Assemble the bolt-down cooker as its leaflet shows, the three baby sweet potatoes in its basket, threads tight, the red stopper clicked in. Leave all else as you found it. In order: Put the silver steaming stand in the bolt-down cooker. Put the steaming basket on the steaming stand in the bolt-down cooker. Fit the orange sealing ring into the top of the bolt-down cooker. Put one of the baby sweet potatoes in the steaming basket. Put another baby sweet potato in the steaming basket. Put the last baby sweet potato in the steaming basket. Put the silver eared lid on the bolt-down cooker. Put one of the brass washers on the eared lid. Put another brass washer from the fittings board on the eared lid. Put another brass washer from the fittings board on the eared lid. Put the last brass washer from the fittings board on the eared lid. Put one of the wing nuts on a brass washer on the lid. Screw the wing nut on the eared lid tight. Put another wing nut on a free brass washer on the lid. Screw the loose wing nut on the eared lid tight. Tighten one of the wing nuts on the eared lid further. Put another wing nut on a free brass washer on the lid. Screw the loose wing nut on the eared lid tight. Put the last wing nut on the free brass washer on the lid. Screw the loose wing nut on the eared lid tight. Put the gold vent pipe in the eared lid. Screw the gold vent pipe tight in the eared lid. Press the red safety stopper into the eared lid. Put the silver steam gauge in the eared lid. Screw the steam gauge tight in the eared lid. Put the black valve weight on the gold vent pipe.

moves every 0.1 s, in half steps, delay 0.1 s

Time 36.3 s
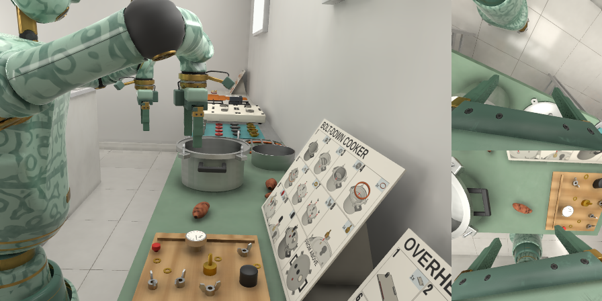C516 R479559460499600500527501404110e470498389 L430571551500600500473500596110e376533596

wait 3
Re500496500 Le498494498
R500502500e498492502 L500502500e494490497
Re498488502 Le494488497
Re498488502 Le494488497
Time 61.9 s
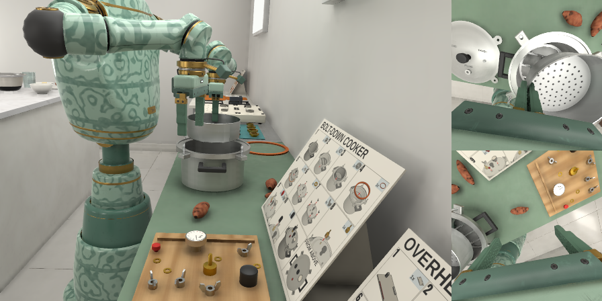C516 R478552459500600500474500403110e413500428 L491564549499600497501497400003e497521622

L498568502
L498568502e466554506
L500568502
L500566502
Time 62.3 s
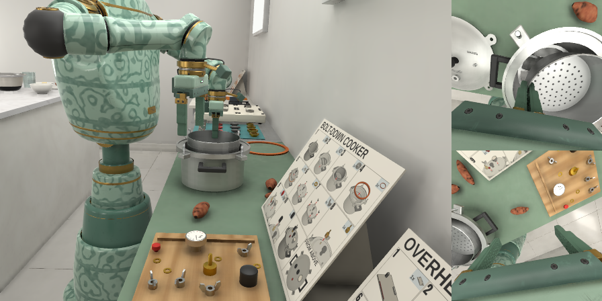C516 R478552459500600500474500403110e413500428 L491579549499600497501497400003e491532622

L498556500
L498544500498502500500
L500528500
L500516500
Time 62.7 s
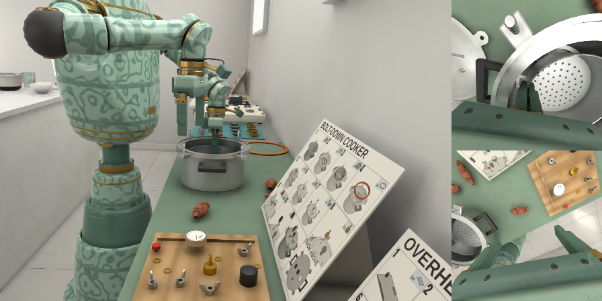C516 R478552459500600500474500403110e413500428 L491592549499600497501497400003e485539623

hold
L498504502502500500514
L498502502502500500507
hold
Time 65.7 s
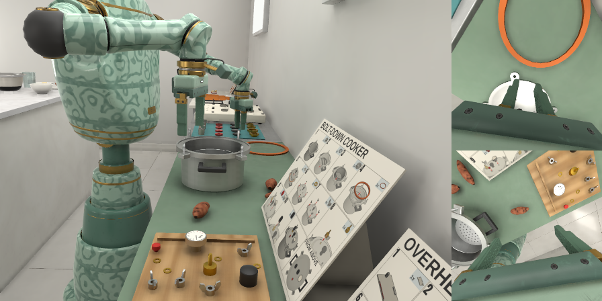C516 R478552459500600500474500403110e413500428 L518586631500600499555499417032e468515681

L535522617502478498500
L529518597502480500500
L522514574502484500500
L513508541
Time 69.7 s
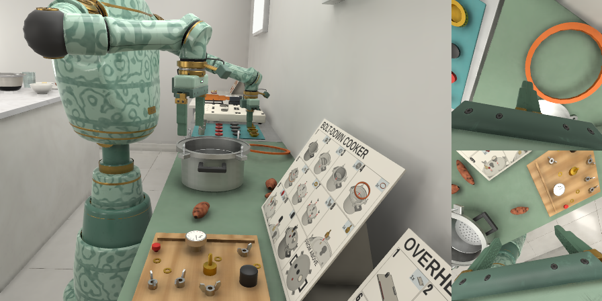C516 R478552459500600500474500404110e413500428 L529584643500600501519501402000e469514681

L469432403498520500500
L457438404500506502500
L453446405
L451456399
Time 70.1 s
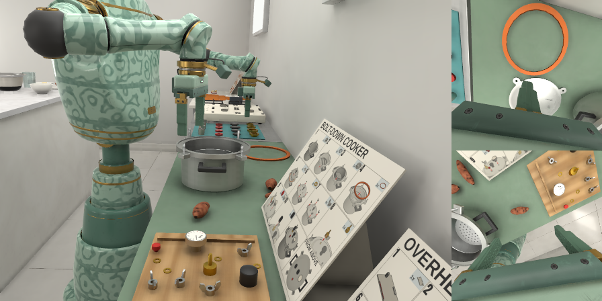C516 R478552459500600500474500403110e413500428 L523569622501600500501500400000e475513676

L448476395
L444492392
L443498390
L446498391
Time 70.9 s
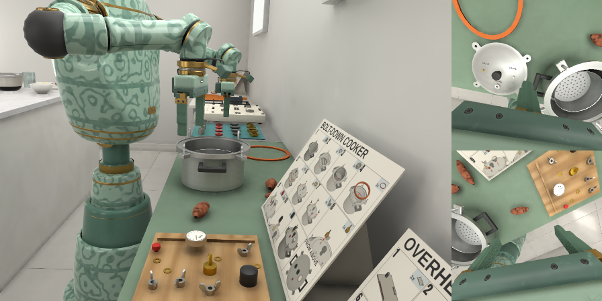C516 R478552459500600500474500403110e413500428 L499564575500600501501501400000e494517647

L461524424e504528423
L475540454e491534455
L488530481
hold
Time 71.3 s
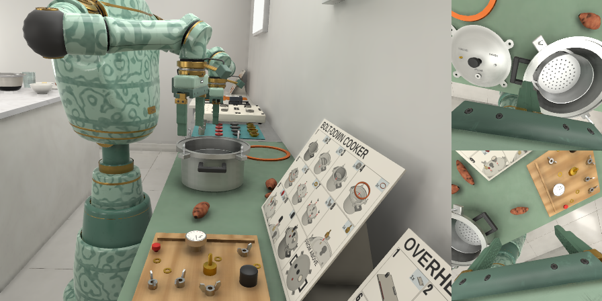C516 R478552458500600500474500403110e413500428 L491567559500600501501501400000e496522630

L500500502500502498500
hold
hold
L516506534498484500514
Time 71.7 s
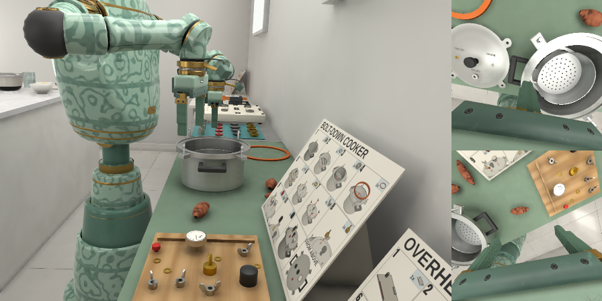C516 R478552459500600500474500403110e413500428 L490570558500600501500501400000e496523629

L534512571498466500528
L545518594500456500500
L550524605500452500508e464500597
L550526609500460500500e456500595
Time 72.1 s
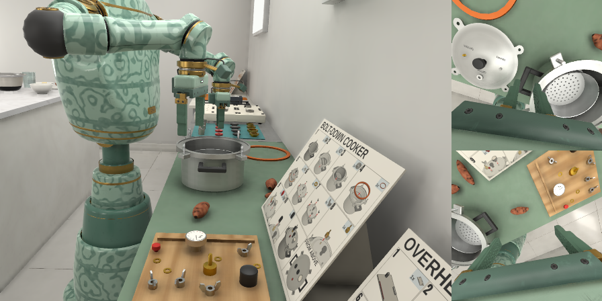C516 R478552459500600500474500403110e413500428 L497572571500600500522500402028e493523643

L551528611500472500500
L550528609500486500500
L552528609
L550526607
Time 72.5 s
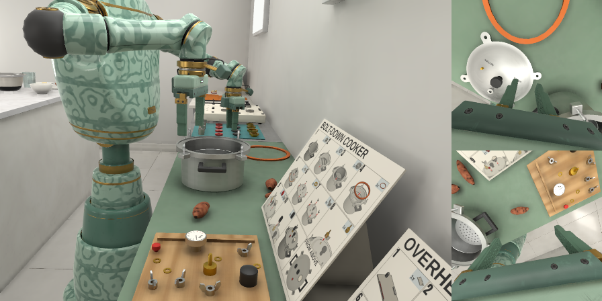C516 R478552459500600500474500403110e413500428 L508579595500600499543500410036e483521663

L553526611
L553526611
L551528611
L550526609
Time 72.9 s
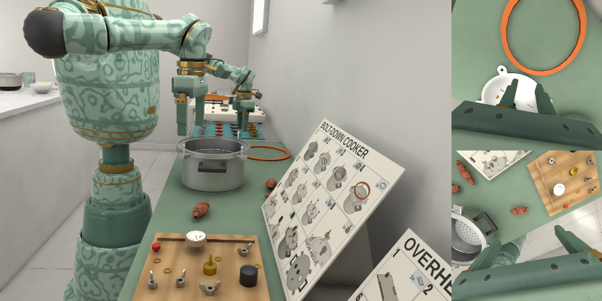C516 R478552459500600500474500403110e413500428 L520585619499600500543500410036e475518674

L550524603
L542522588
L532516569
L516508536
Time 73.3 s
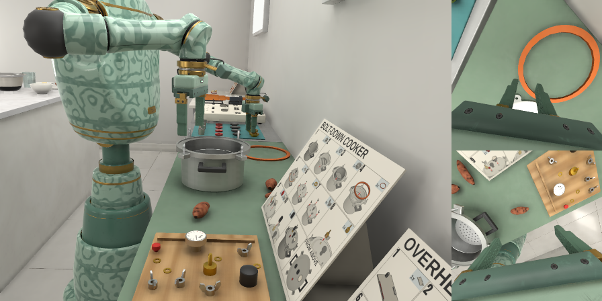C516 R478552459500600500474500403110e413500428 L530590639499600500543500410036e472516677

L505502509
L500500498
hold
hold
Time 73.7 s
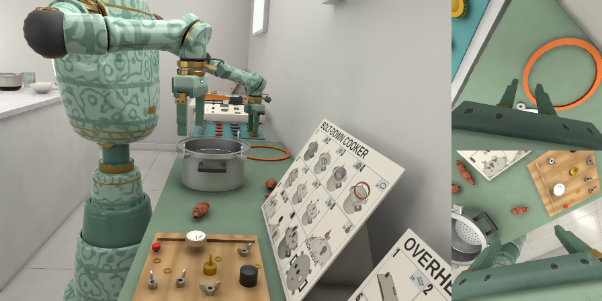C516 R478552459500600500474500403110e413500428 L534592646500600500543500410036e472516677

hold
L498524502
L498550504
L498560502
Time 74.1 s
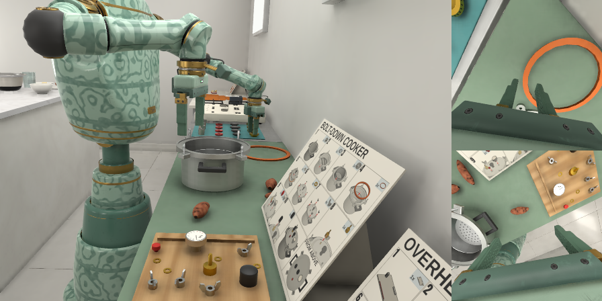C516 R478552459500600500474500403110e413500428 L533596646500600500543500410036e472517677

L498558500
L498554500
L500546500
L498528500
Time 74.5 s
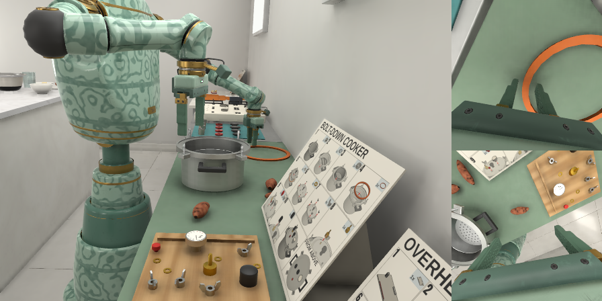C516 R478552459500600500474500403110e413500428 L533608646499600500543500410036e472523673

hold
hold
hold
hold
L500498500500500500464
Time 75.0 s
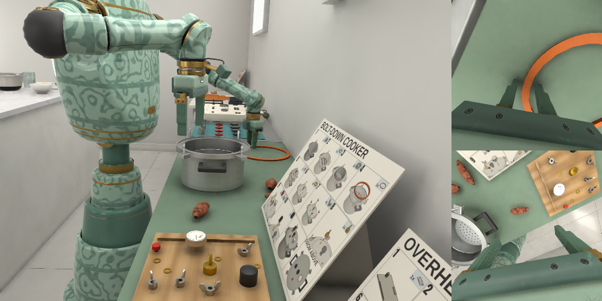C516 R478552459500600500474500403110e413500428 L533611646500600500543500410036e472525671

hold
hold
hold
hold
hold
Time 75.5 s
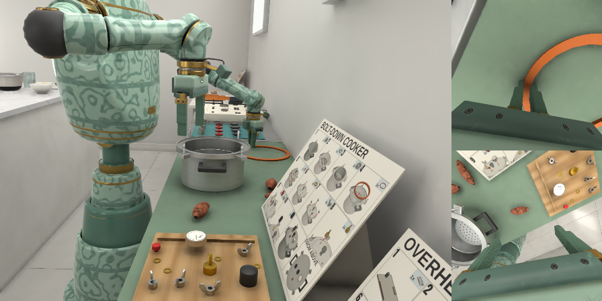C516 R478552459500600500474500403110e413500428 L533611647500600500543500410014e472525671

L500462496
L499424490500506500500
L492402467500518500500
L485400441500530502500
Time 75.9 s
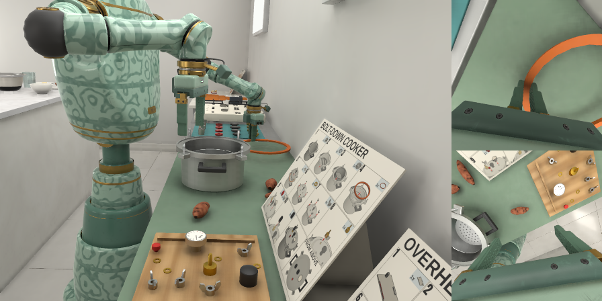C516 R478552459500600500474500403110e413500428 L533600645500600500539500408014e472521674

L486402425500538502500
L485406417498540502500
L481410416498536502500
L476414414498530502500
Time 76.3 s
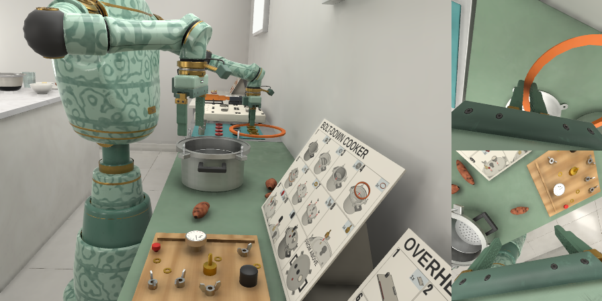C516 R478552459500600500474500403110e413500428 L529579628500600501512501401014e475515676

L464424409498518500500
L451440407500506500500
L440466398500502502500
L438488392
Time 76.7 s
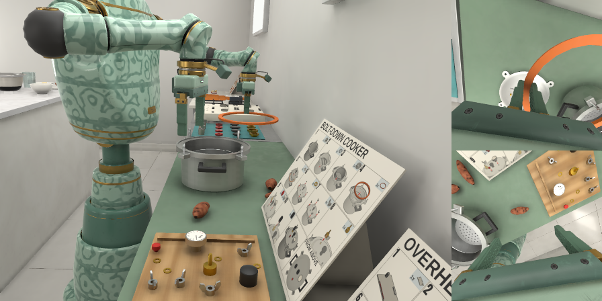C516 R478552459500600500474500403110e413500428 L521564609501600501501501400014e481512671

L436496390
L436498392
L436498390
L436500392
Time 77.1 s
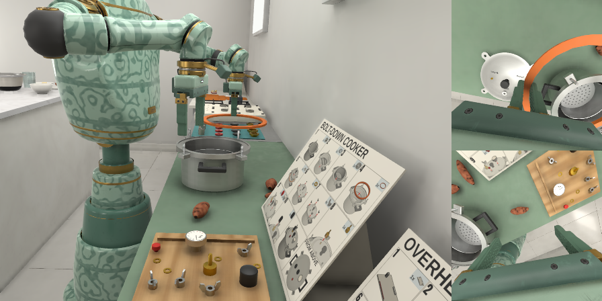C516 R478552459500600500474500403110e413500428 L506564585500600501501501400014e490514657

L436502392498502500500
L440506396
L453522423
L470538451e493540453
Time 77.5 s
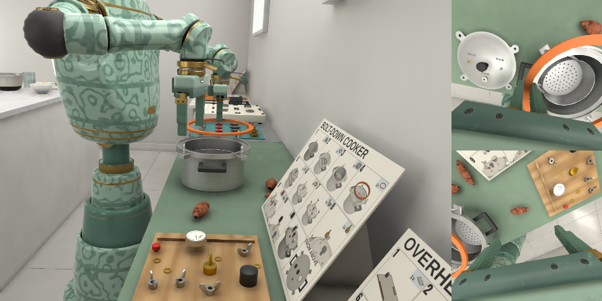C516 R478552459500600500474500403110e413500428 L493565562500600501500501400014e498516636

L486528479
hold
L500500500
hold
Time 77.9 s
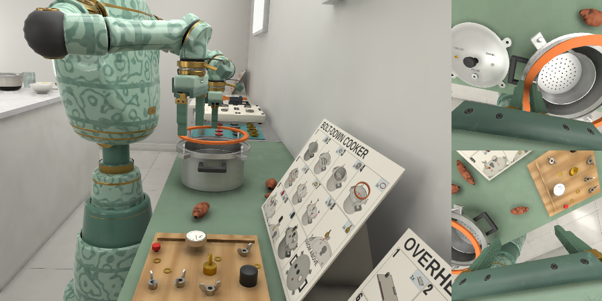C516 R478552459500600500474500403110e413500428 L490570558499600500500500400014e497521630

L500502500
L500518504504500498500
L501532506506500497500
L500530504504500500500
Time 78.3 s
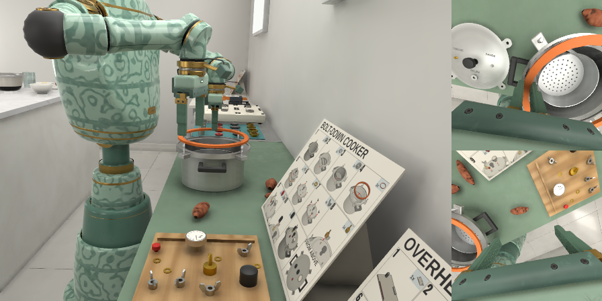C516 R478552459500600500474500404110e413500428 L490573558500600502500502400014e496522629

L502518500
L500510496
L499502494
hold
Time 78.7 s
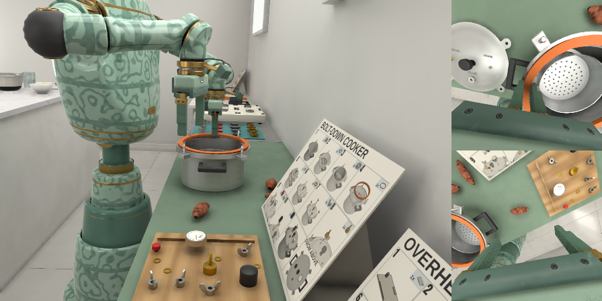C516 R478552459500600500474500403110e413500428 L491577558500600503501503400014e495525628

L500500498
L498506500496500500500
L498510502494500501500
L500506502
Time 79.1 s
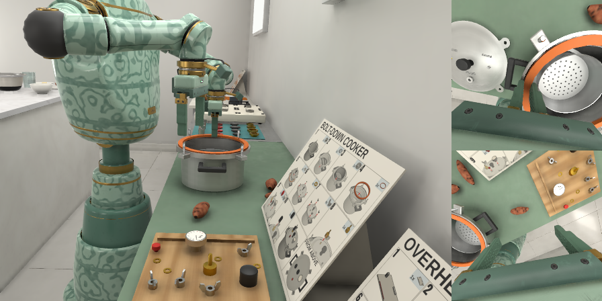C516 R478552459500600500474500403110e413500428 L490578557500600502500502400014e494526629

L500502500498500498514
L500500500500500498508
hold
hold
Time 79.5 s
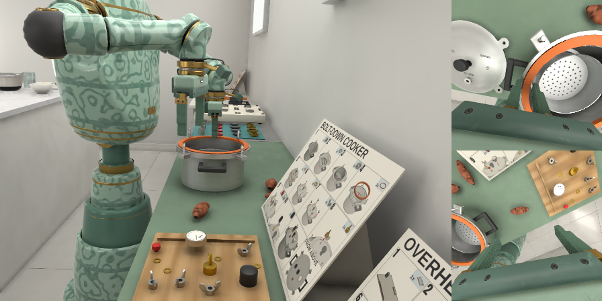C516 R478552459500600500474500403110e413500428 L491578557501600501501501400022e494527630

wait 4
L498502502
hold
hold
R505532508500460500488 L506470517
R511566513500420500474 L519442540
R516582516500402500500 L534440571498500502500
R518586516500396498487 L547452597e489464596
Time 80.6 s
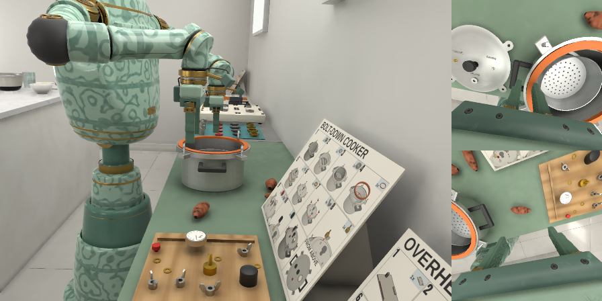C516 R479560460499600500504500400084e415504429 L492572562501600500501500400022e495522634

R516590518500390498500 L551458611e475468603
R516588518500392498489 L551460613
R514580517500402498500 L553460613
R511568513500418498500 L553460613
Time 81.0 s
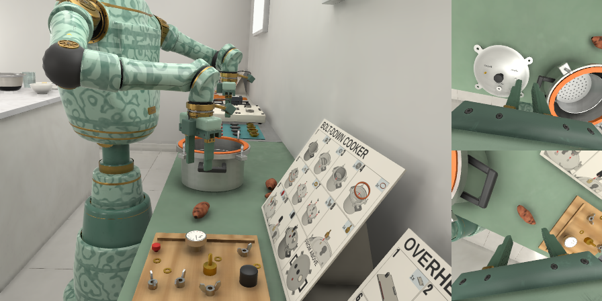C516 R482577463499600500568501426060e418516434 L502564581500600500501500400022e491514656

R507540507500452498500 L553460613
R502512502500484498500 L550462609
L543468594500500500500
R500500500500500498500 L532474569
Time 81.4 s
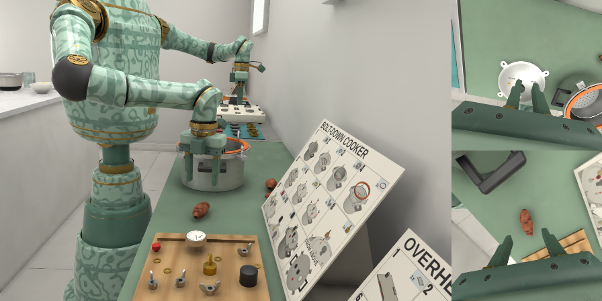C516 R484588465499600500594501467060e420522437 L516554609500600500500500400022e482506673

R500500500 L518484538
L508496513
hold
hold
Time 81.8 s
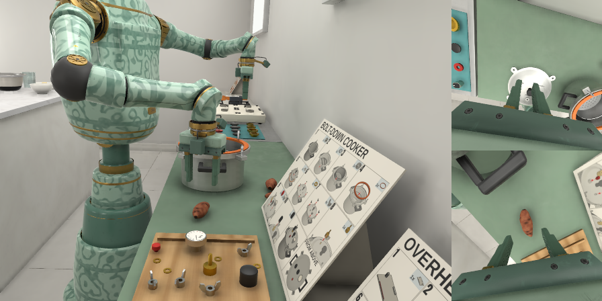C516 R484588465500600500595500467060e420522437 L520551618500600500500500400022e478503677

R498526498
R498554498
R498566500
R500564500
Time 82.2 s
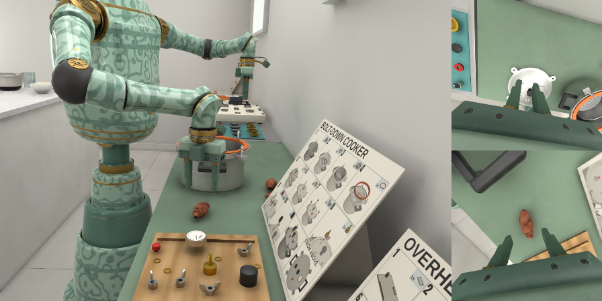C516 R484594465500600500594500467060e419524438 L520551618500600500500500400022e478503677

R498560500
R498550500
R500528500
R498510500
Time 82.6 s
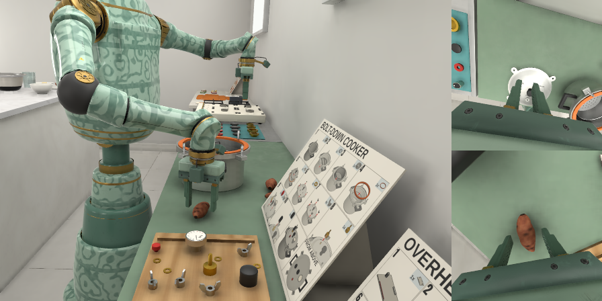C516 R484608465500600500595500467060e420530442 L520551618500600500500500400022e478503677

hold
R500498500
hold
R500498500498500500460
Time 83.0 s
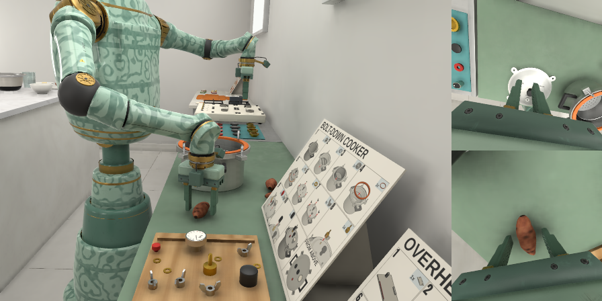C516 R484609465500600500595500467060e420531443 L520551618500600500500500400022e478503677

R500500500498500500460
R500500500500500500460 L498498500
R498500500500500500490
R498500500500500500490
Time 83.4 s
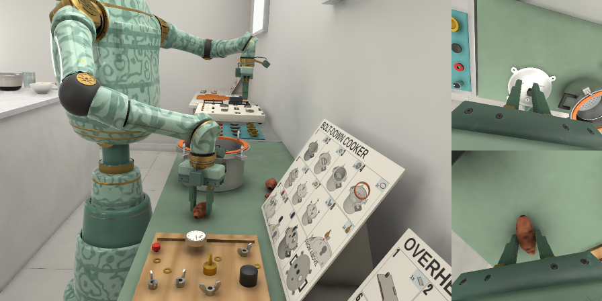C516 R484609465500600499595500467034e420531443 L520551618500600500500500400022e478503677

R498500500500500500490
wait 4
R501462506
R502424514
R501398524
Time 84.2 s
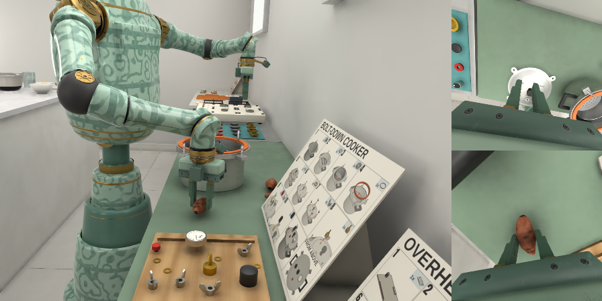C516 R484603465500600499594500467034e420530442 L520551618500600500500500400022e478503677

R500386538
R502390554
R506400568
R508420588 L500500500
